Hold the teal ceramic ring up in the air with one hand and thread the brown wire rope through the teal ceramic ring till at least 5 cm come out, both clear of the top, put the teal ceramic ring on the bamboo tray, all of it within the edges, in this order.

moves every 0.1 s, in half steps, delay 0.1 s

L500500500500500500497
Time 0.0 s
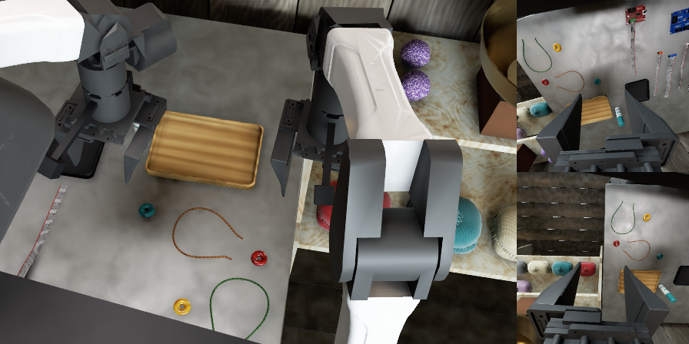C558 R525686357499600501403499526075 L455695370500600501404500526075

L501508502498494501500
L502522506498484501493
L506544513496468501500
L510566520494450500492
L514582527491434498500
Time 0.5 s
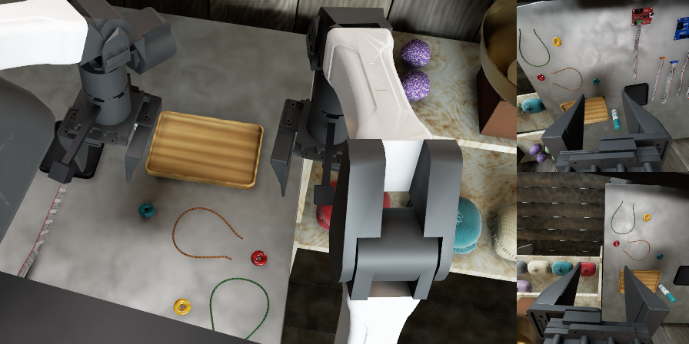C558 R525686357499600501403499526075 L456703373501600498400501502057

L515588529491428498492
L513590529494426500500
L513592529494424500491
L513592528491424498500
L512588526491424498500
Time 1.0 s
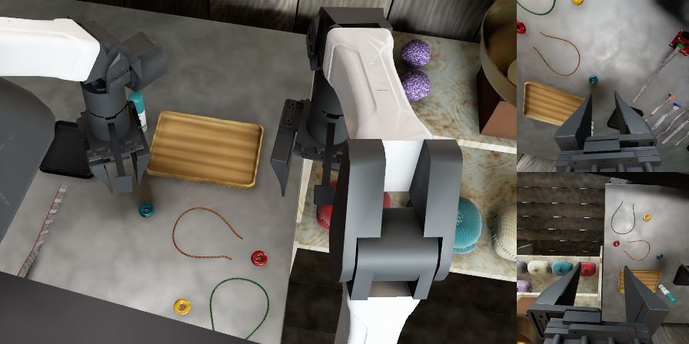C558 R525686357499600501403499526075 L460722379504600495414501450040

L510590518494442500500
L507594510
L503584503
L499562498
L497536497
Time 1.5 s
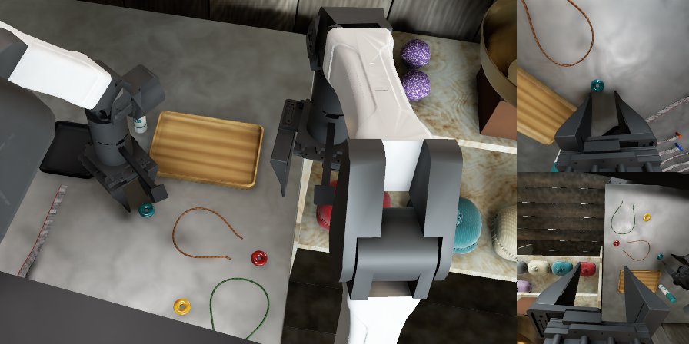C558 R525686357499600501403499526075 L462741382506600494429500430040

hold
hold
hold
L512512498496498499500
L523518501
L520520504
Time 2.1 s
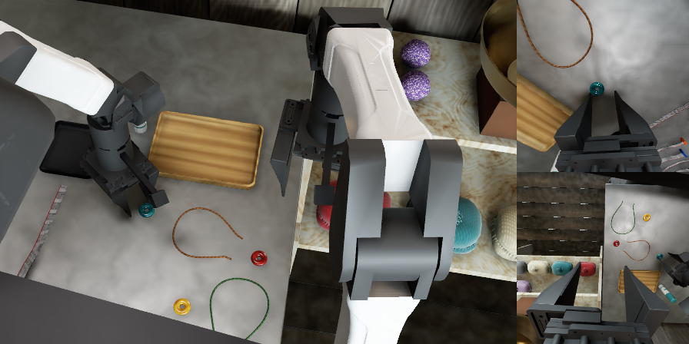C558 R525686357499600501403499526075 L463743382506600493429499429040

L511516501500498500500
L506512498
L504512499
L502512499
hold
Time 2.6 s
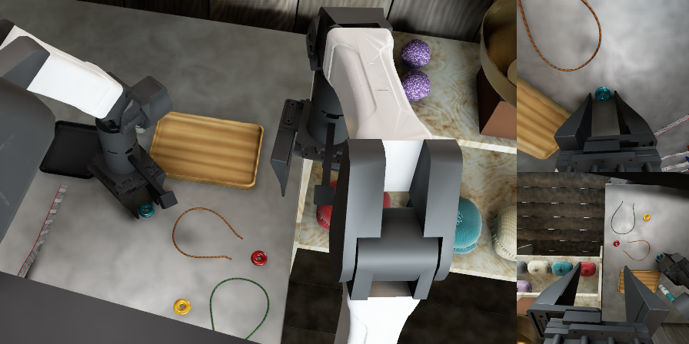C558 R525686357499600501403499526075 L464746383506600493430500429040

hold
L501506498500500500494
hold
L501508498
L499508496498500501494
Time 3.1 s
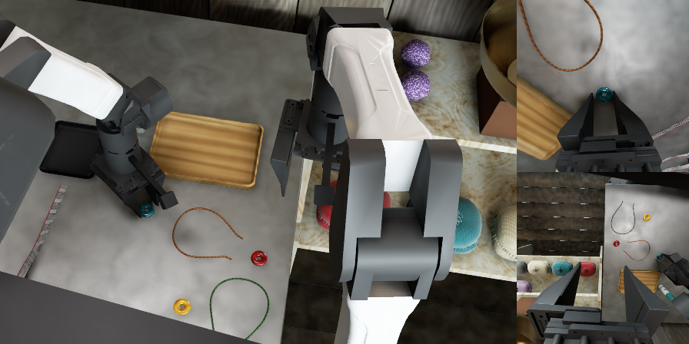C558 R525686357499600501403499526075 L465747383507600494430500429034

hold
L498506494498500501494
hold
L500508492499502502494
hold
L496506495498500501500
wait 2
L499486496
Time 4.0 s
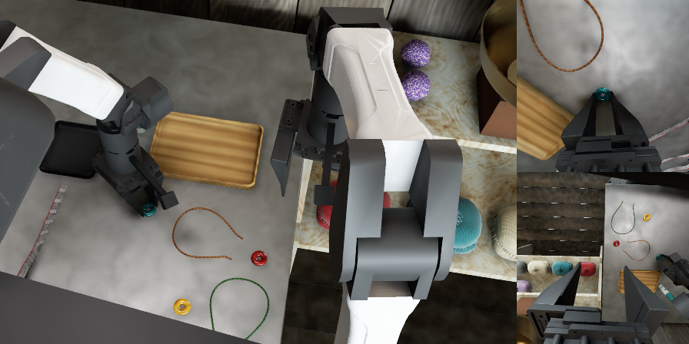C558 R525686357499600501403499526075 L465746384507600494430501429027

L498464501500500500500
L496440499504506499500
R498502501500498500500 L492430500513514496500
R494510506500490500500 L490440503527530492500
R485520513499480498491 L489460505541544490500
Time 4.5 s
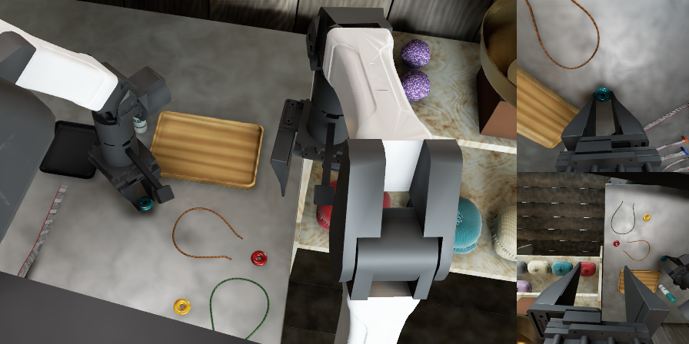C558 R525687357499600501403499525075 L464736383508600498426504433027

R470538524501462498500 L490474503547554488500
R456550534501444498487 L490478501548558487500
R448560541501432498500 L489476503550558487500
R444562542501428496493 L487474506550556487500
R441564541503428495500 L487472506550556487500
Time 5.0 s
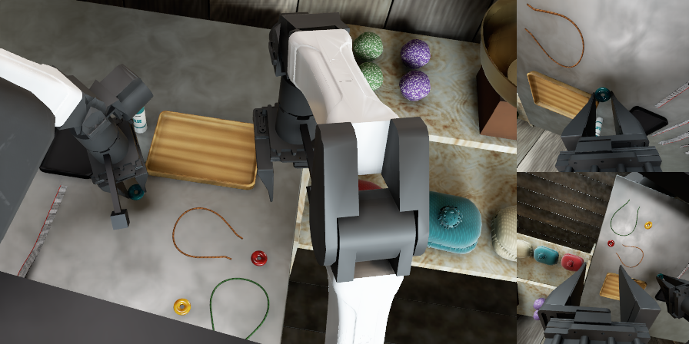C558 R516697364500600501401501487051 L461731384524593529407530478027

R441562541503428497492 L489474503550556487500
R441564539501426498500 L490474503550558487500
R441564541501426496492 L488474502550558487500
R441566539501426496500 L487474504550556485500
R441566541503426495493 L488474502550556485500
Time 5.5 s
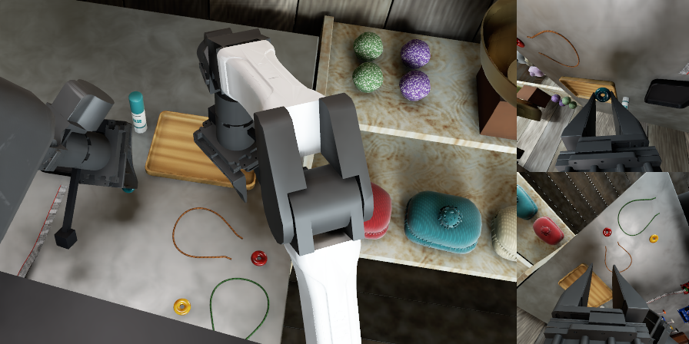C558 R502712373501600504426504433035 L458725385551573545414537535027

R443568540503426495500 L487476498548556487500
R445568540501426496493 L488478495548558487500
R450566536501428496500 L488478495548556487500
R459564529501434496500 L489476497548556485500
R468574520501456498500 L488480495544552487500
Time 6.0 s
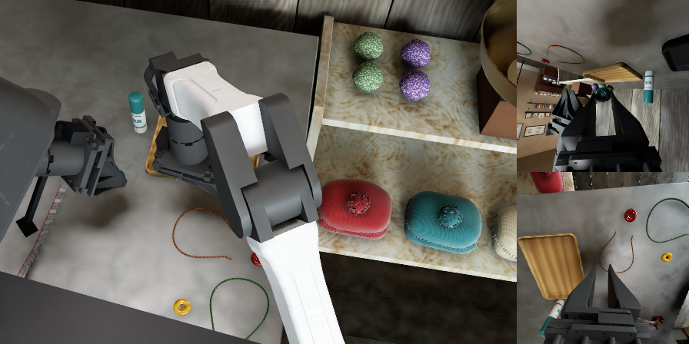C558 R489727382501600507476507403021 L455720384578549539445521581027

R479582513 L488484495538544488500
R491570505499496498500 L492488494529532493500
R498548501 L494492495519522494500
R499526498 L497496497510512497500
hold
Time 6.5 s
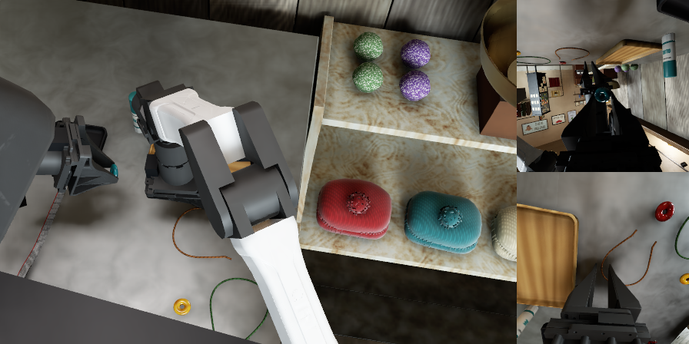C558 R486742384501600507489507401021 L453717384590535525473502596027

hold
hold
R491518497502504501500
R480528496506508505500
R484530496504508505500
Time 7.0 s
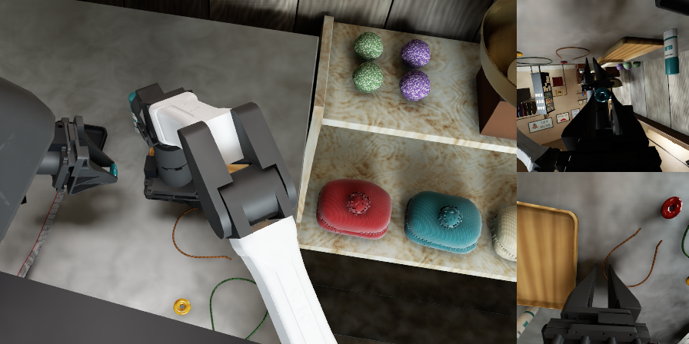C558 R484744385499600509486509401021 L453717384591534525473501596027

R493524496
R497518497
R499516496500500500500
R496518495
hold
R497518497498500501479
hold
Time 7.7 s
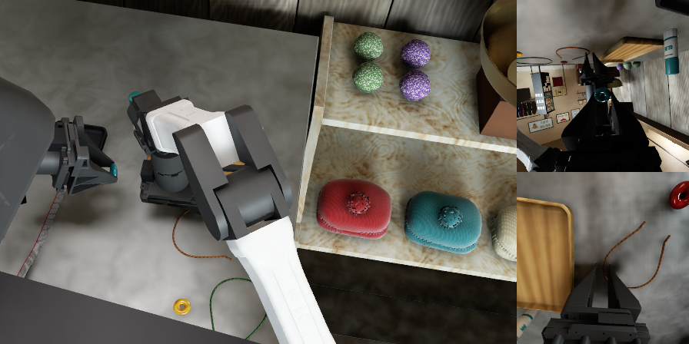C558 R483746385498599510485510402021 L453717384591534525473501596027

hold
hold
hold
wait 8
R496496507505500503500
R495474512
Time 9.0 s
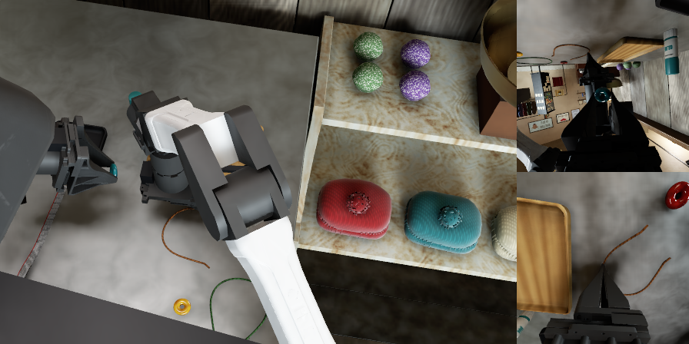C558 R484746384499600509484509402000 L453717384591534525473501596027

R499448511
R507428510503502503500
R516434510499520504500
R524456509494542506500
R530474508488560508500
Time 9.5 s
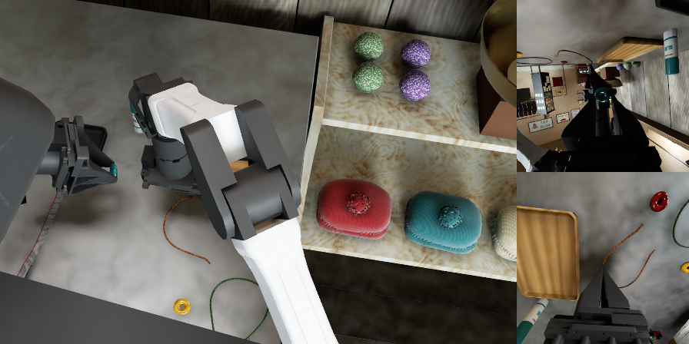C558 R486735385498600507473507404000 L453717384591534525473501596027

R531480507486568508500
R533488507483570507500
R537494504481570506500
R538498501479570506500
R540498500480570508500
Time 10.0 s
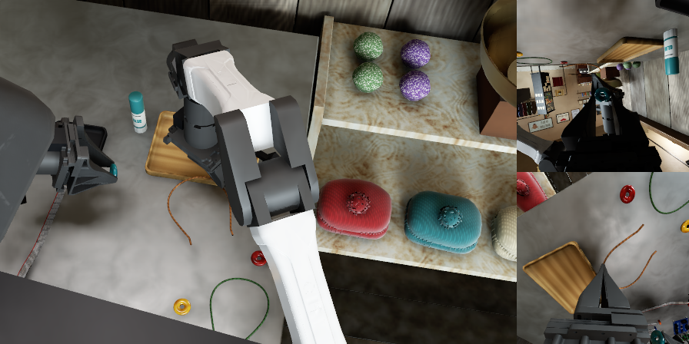C558 R494731387492600499426494433000 L453717384591534525473501596027

R539494503480570508500
R539492505481570508500
R539492503481572508500 L510500499
R538492501481572508500 L523498499
R537490504482570510500 L542498500
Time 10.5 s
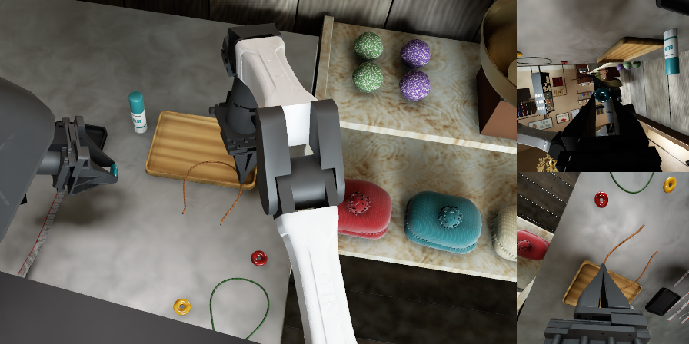C558 R503728389483598493403482486000 L455717383591535525473501596027

R537488505482570510500 L558500497502500499500
R533490507482570510500 L567500494
R530490510484570509500 L569500494
R525490505484568509500 L570500491
R517488501484564509500 L572502491498500501500
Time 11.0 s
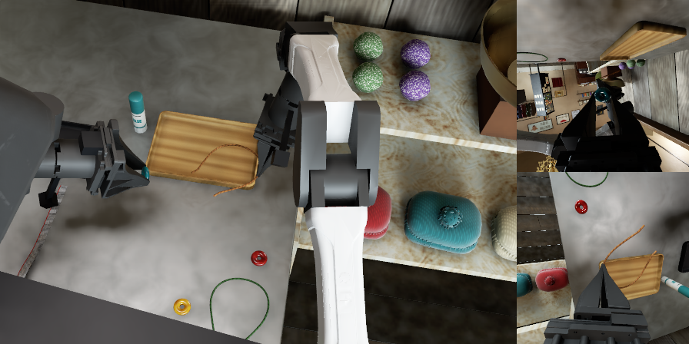C558 R511726391472596493413477543000 L470716382591534525473500596027

R500486500490542507500 L568502490
R485488498497518503500 L560500490
R482492497 L544500493500500500500
R482494497 L530502495
L516502497
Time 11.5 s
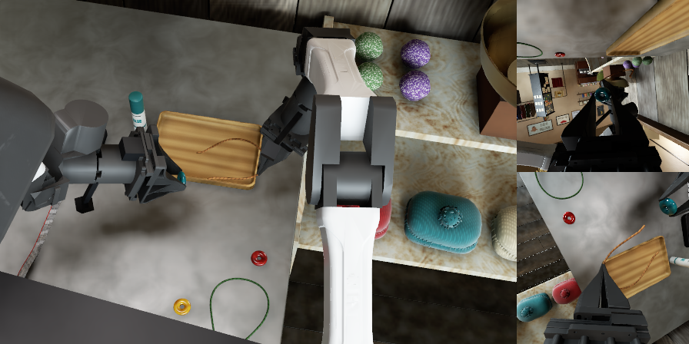C558 R509724391468595494423477559000 L482716380591534525473501596027

R491496498
hold
hold
hold
R479494498
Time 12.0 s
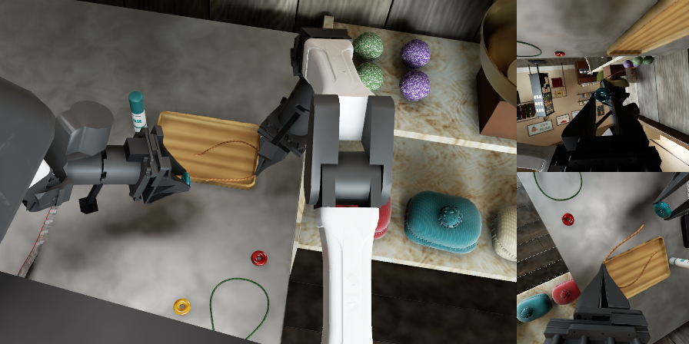C558 R509725390468595494423478559000 L482716380591534525473501596027

R463492496
R461492497
R470492497
hold
hold
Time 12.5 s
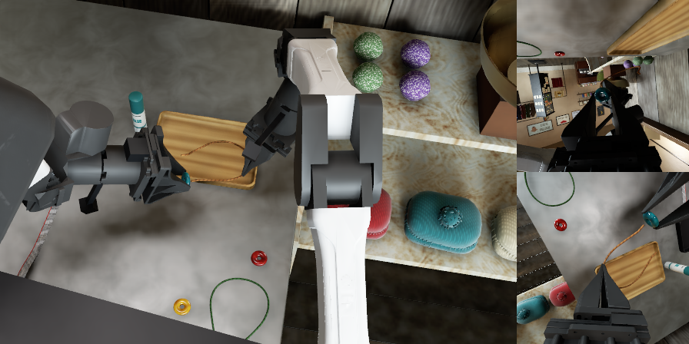C558 R502724390468595494423478559000 L482716380591534525473501596027

hold
hold
hold
hold
hold
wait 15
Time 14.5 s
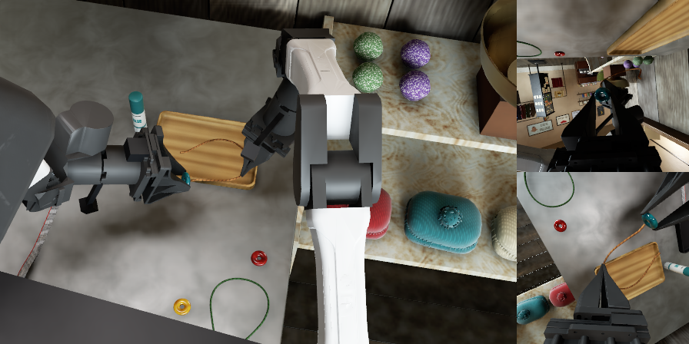C558 R502724390468595494423478559000 L482716380591534525473501596027

hold
hold
hold
hold
hold
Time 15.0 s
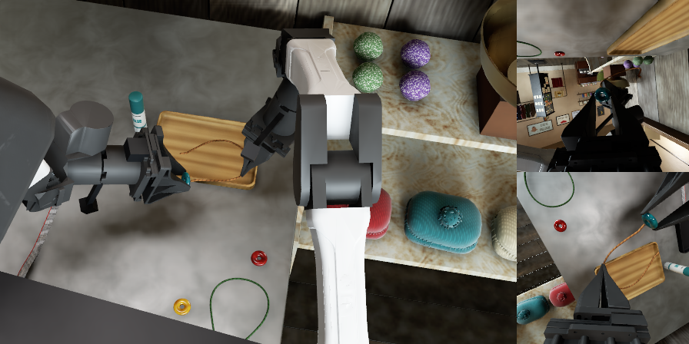C558 R502724390468595494423478559000 L482716380591534525473501596027

hold
hold
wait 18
R490494503
R486496502
R484492501
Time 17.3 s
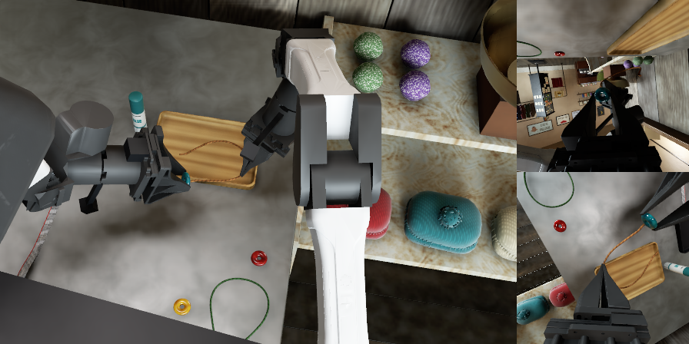C558 R502724389468595494423478559000 L482716380591534525473501596027

R483488499
R478488496
R473490494
R465488496
R460484500502500501500
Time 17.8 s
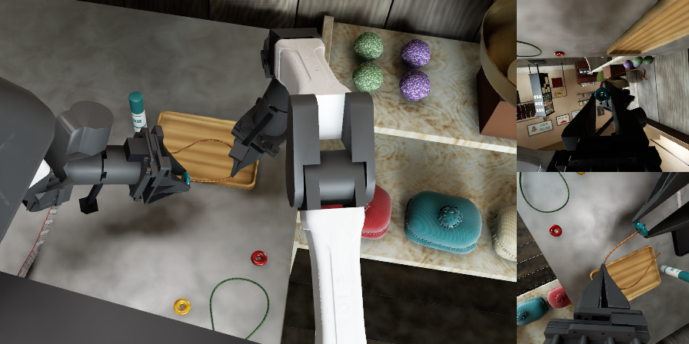C558 R497723388468595494423478559000 L482716380591534525473501596027

R458482500
R456480501
R457484496
R456486494
R461488489
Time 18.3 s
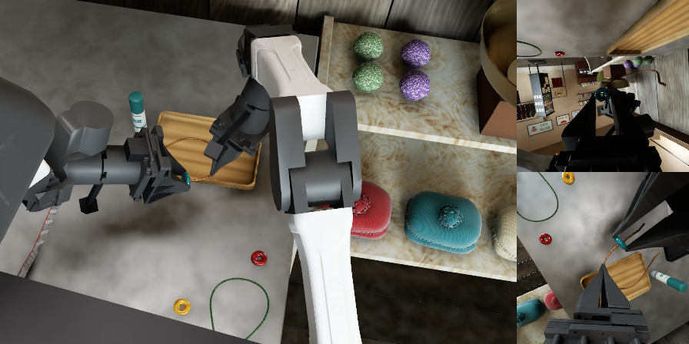C558 R487720388468595495423477559000 L482716380591534525473501596027

R464490486500500500500
R473492487
R482494489
hold
hold
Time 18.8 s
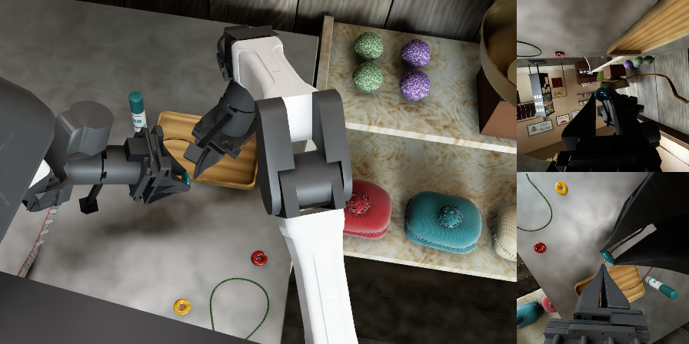C558 R482719385468595494423478559000 L482716380591534525474501596027

hold
hold
hold
hold
hold
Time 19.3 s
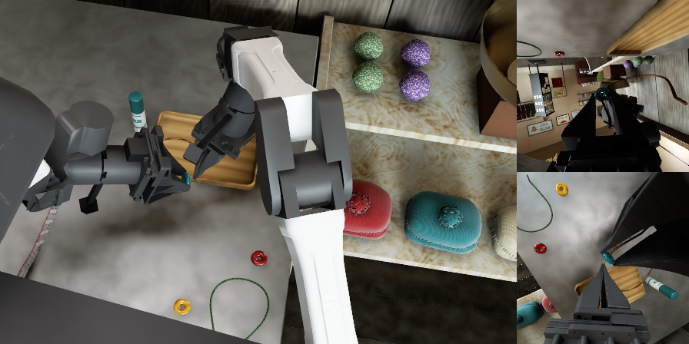C558 R482719385468595494423478559000 L482716380591534525473501596027

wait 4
L502502499498500501514
hold
hold
hold
R501500502 L498500499500500500500
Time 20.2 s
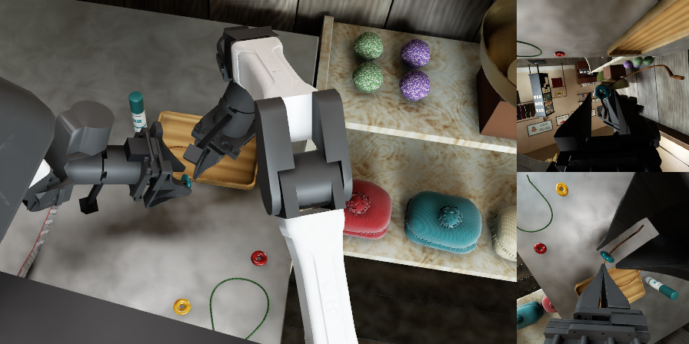C558 R482719385468595494423478559000 L482716380591534525473501596041

R511508503500500500500 L489494497502500499500
R525514505 L474486491
R542522514498500501500 L456480486
R548530535499508498500 L447474489499500504500
R543536564506522494500 L447470489498500513500
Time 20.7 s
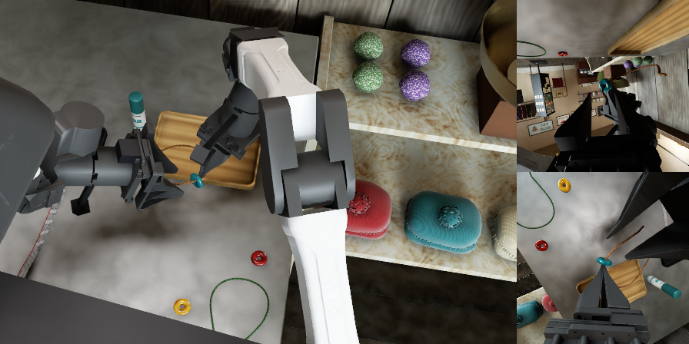C558 R488722387468595494423478560000 L477714379590535525473500596041

R530540585512532490500 L453468489494500527500
R519542590511538488500 L460472485489500541500
R511550576510532491500 L467476487488500543500
R508560548 L475480493491500534500
R508564525 L484484495496502520500
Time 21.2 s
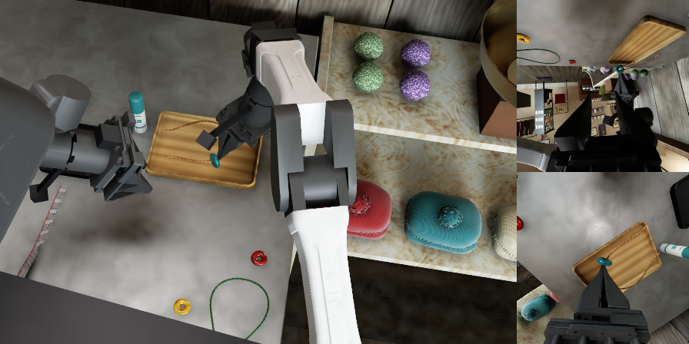C558 R493732405475596510437476574000 L467708376578559522473500596041

R509558516 L493488498498502509500
R511546509
R512532507
R511516507
hold
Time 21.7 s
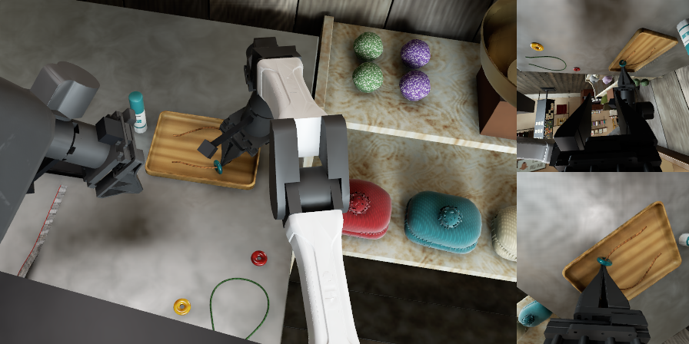C558 R495742408475596510438477575000 L465707375574564520473501596041

hold
hold
hold
hold
R503514497
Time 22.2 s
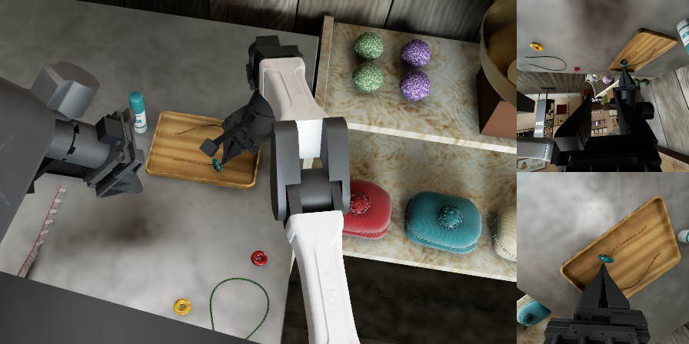C558 R495742409475596510438476575000 L465707375574564520473501596041

R503516497496500499513
R503514497
hold
R504504499500500500500
R504500499
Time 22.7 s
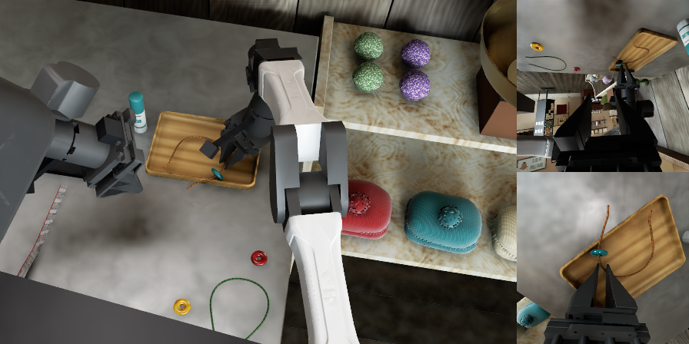C558 R495744409476597509438477575013 L465707375574564520473501596041

R505490496
R508474500
R515454500
R520436502502500501500
R525416507504500501500
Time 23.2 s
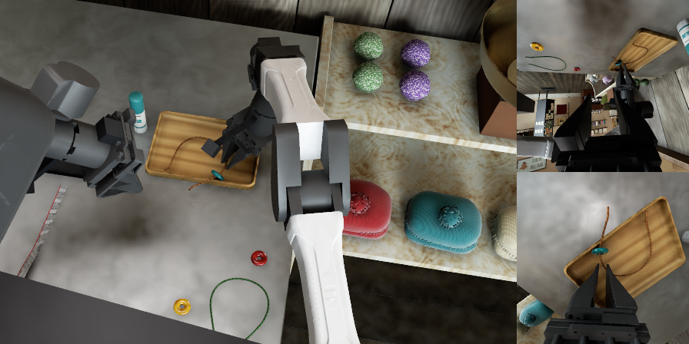C558 R497740408476597508438478576013 L465707375574564520473501596041

R529404506
R524420503
R517444501
R509468502
hold
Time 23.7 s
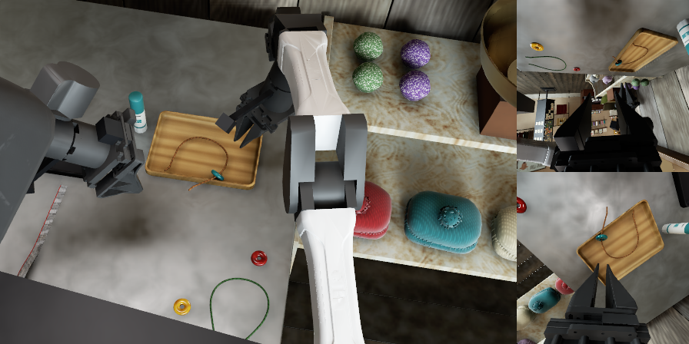C558 R502724408476597509438477575013 L465707375574564520474501596041

R501486504
hold
hold
hold
hold
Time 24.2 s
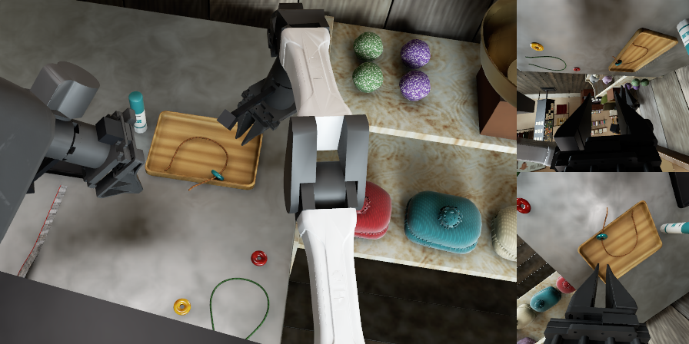C558 R502723408476597509438477575013 L465707375574564520474501596041

hold
hold
hold
hold
hold
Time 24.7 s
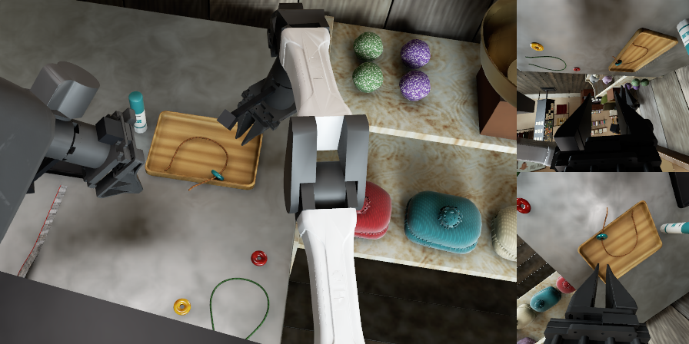C558 R502723408476597509438477576013 L465707375574564520474501596041

done
